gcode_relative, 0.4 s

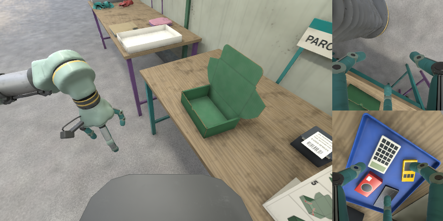R 121 -816 83, 0 1 -100, -64 77 1, 100, tips 0 -58 146, 50 29 147, -51 29 147. L 368 185 170, -5 -9 -99, 0 100 -9, 100, tips 0 58 147, 50 -29 147, -50 -28 147. Base. Head 0 48. Camera 102 -3 590, 67 0 -74, 0 -100 0

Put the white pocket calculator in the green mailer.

T1 G91 G1 X0.2 Y0.4 Z0.1 A0.0 B0.2 C0.3 S100.5
T2 G91 G1 X0.0 Y0.0 Z0.0 A0.0 B0.0 C0.0 S99.7
